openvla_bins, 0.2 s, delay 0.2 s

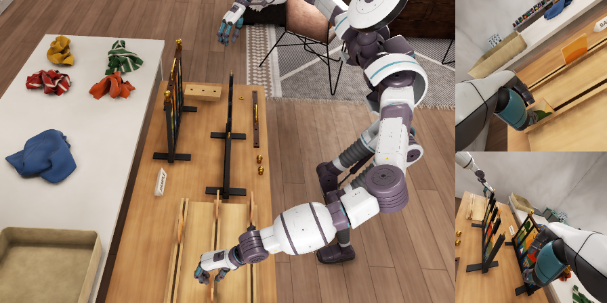R 10 -525 2084, -15 81 57, -64 36 -68, 41, tips 21 27 153, 30 88 155, 6 88 154. L -51 437 1536, -8 74 67, 100 8 3, 17, tips 22 -41 153, 30 -77 154, 6 -78 154. Base. Camera 1453, 4 -74 -67

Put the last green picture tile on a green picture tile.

128 128 128 128 128 128 88 128 128 128 128 128 128 128 128 128 128 128 128 128 128 128 21 128 125 128 128 131 128 128 132 128 128 128 128
